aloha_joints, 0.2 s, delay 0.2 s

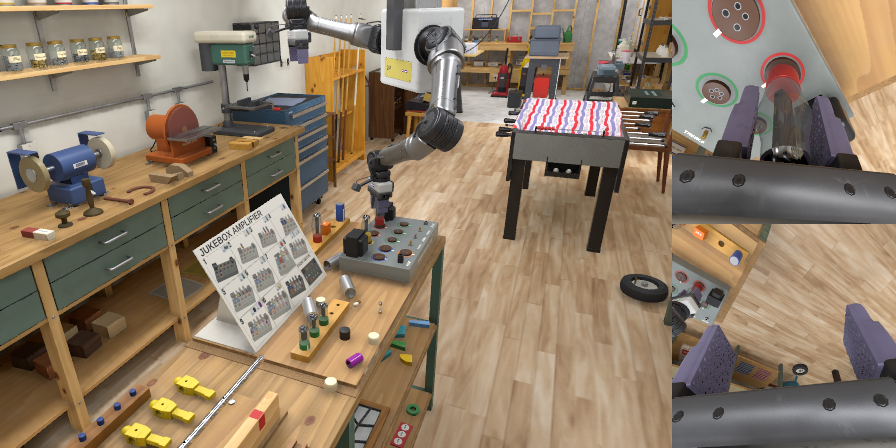R joints 106 45 -87 121 -73 96 -103, 416 -170 627, 0 0 -100, 0 -100 0, 94. L joints 43 50 -104 117 34 -65 84, 266 222 146, 2 0 -100, -1 -100 0, 41. Torso joints 659. Base. Camera 988 1692 808, -32 -86 -41, -93 36 -2
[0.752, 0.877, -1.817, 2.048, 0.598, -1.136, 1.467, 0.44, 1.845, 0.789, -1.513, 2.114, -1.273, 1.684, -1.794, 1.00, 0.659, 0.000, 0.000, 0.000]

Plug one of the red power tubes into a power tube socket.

[0.738, 0.864, -1.825, 2.016, 0.588, -1.118, 1.452, 0.33, 1.848, 0.790, -1.511, 2.113, -1.269, 1.687, -1.794, 1.00, 0.658, 0.000, 0.000, 0.000]
